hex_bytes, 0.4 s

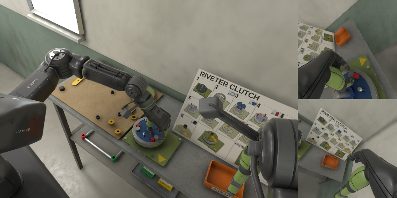R 213 354 183, 0 100 0, 67 0 74, 96, tips 15 -12 123, 21 106 124, 4 106 125, -13 107 122, -28 104 102. L 74 650 456, 0 100 1, -89 0 45, 12, tips 16 -28 124, 16 -64 125, 7 -45 63, -10 -43 56, -22 -42 51. Base. Camera 736, 5 70 71, 100 -7 0

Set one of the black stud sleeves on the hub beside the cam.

8008008008008008000008008008008008008008008008008008008008008008007F77FF5728017FF81DDC38008008007FA7F17FF7FA81B86B80580C8527FA810837800800800
